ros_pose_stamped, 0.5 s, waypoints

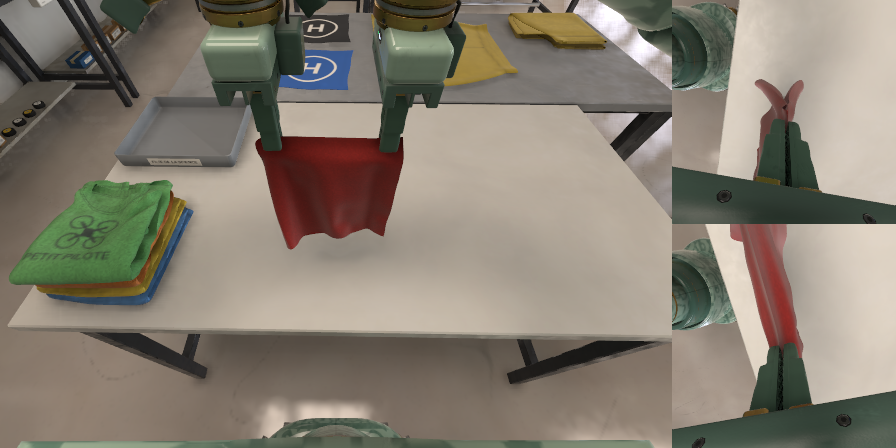R 436 -62 302, 0 1 -100, 100 1 0, 2. L 435 72 305, 1 0 -100, 100 1 1, 2. Base. Head 0 54. Camera 159 -1 515, 59 0 -81, 0 -100 0
right_pose: {position: {x: 0.4362, y: -0.0622, z: 0.3015}, orientation: {x: -0.704, y: -0.710, z: -0.004, w: 0.001}}
right_gripper: {position: 0.0022}
left_pose: {position: {x: 0.4348, y: 0.0724, z: 0.3050}, orientation: {x: 0.705, y: 0.709, z: 0.001, w: 0.004}}
left_gripper: {position: 0.0017}
base: {forward: 0.0000, left: 0.0000, turn_left: 0.000}
head: {pan: -0.002, tilt: 0.943}

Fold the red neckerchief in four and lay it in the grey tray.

right_pose: {position: {x: 0.4361, y: -0.0622, z: 0.3016}, orientation: {x: -0.704, y: -0.711, z: -0.003, w: 0.000}}
right_gripper: {position: 0.0009}
left_pose: {position: {x: 0.4346, y: 0.0730, z: 0.3051}, orientation: {x: 0.705, y: 0.710, z: 0.002, w: 0.004}}
left_gripper: {position: 0.0003}
base: {forward: -0.0020, left: 0.1411, turn_left: 0.000}
